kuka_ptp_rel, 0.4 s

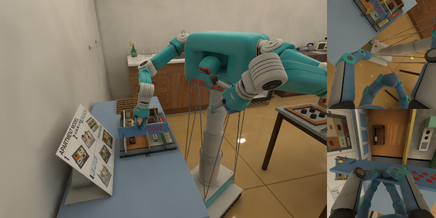R joints 61 22 -62 72 -132 88 132, 543 -121 158, 22 -14 -97, -25 95 -19, 7, tips 0 -11 121, 10 0 122, 0 10 121, -9 0 122. L joints 59 65 -39 80 -59 99 -77, 463 303 395, -22 -61 -76, -25 -72 65, 72, tips 0 102 102, 33 0 123, 0 17 79, -33 0 123. Torso joints 576. Base. Camera 966 589 681, -57 -68 -46, -76 66 -2

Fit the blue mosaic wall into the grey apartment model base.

R: PTP_REL {A1 0.34, A2 -2.07, A3 -0.49, A4 -3.29, A5 -0.44, A6 -1.33, A7 -0.53}
R: GRIP(0.0)
R: SET_index({index_x 0.0, index_y 0.0, index_z -1.0})
R: SET_middle({middle_x 1.0, middle_y 0.2, middle_z 0.2})
R: SET_ring({ring_x 0.0, ring_y 0.0, ring_z -1.0})
L: PTP_REL {A1 -0.03, A2 0.00, A3 0.01, A4 -0.13, A5 0.01, A6 0.05, A7 -0.14}
L: GRIP(71.7)
